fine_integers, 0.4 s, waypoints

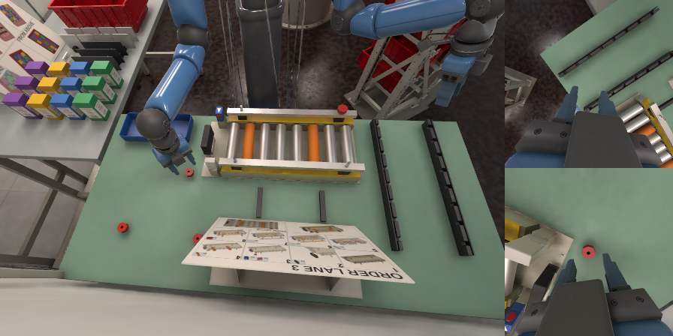R 411 -329 67, 0 0 -100, 46 -89 0, 51. L 396 437 226, 25 18 -95, 57 -82 0, 41. Base. Camera 777 -104 730, -44 0 -90, 12 99 -6
41069,-32902,6666,-30488,-7425,-25,5141,39595,43738,22627,-28731,-9065,-4580,4064,0,0,0

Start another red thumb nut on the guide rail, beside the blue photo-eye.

41165,-32840,4986,-29591,-10542,86,5141,39589,43689,22658,-28752,-9018,-4531,4064,19,45,3
